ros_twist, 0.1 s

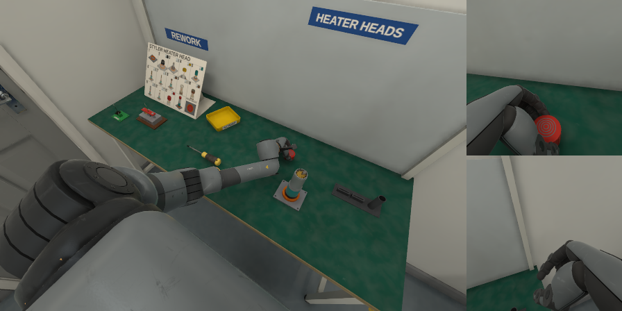R 569 -344 312, 37 55 -75, 82 -57 -1, 5, tips 17 31 124, 25 62 125, 6 44 75, -13 40 67. L 711 140 26, 30 -49 -81, -86 -52 -1, 42, tips 17 -16 123, 26 -75 125, 6 -75 124, -13 -41 58. Base. Head 35 52. Camera 112 42 716, 51 35 -79, 57 -82 0

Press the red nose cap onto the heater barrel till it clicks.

right_twist: {linear: {x: 0.000, y: 0.000, z: 0.000}, angular: {x: 0.00, y: 0.00, z: 0.00}}
right_gripper: {position: 0.005}
right_thumb: {thumb_x: 0.000, thumb_y: 0.000, thumb_z: 0.000}
right_index: {index_x: 0.000, index_y: 0.000, index_z: 0.000}
right_middle: {middle_x: 0.000, middle_y: 0.000, middle_z: 0.000}
right_ring: {ring_x: 0.000, ring_y: 0.000, ring_z: 0.000}
left_twist: {linear: {x: -0.101, y: -0.018, z: 0.155}, angular: {x: -0.02, y: -0.12, z: -0.35}}
left_gripper: {position: 0.027}
left_thumb: {thumb_x: 0.000, thumb_y: 0.000, thumb_z: 0.000}
left_index: {index_x: 0.000, index_y: 0.000, index_z: 0.000}
left_middle: {middle_x: 0.000, middle_y: 0.000, middle_z: 0.000}
left_ring: {ring_x: 0.000, ring_y: 0.000, ring_z: 0.000}
cmd_vel: {linear: {x: 0.000, y: 0.000}, angular: {z: 0.00}}
head: {pan: 0.00, tilt: 0.00}
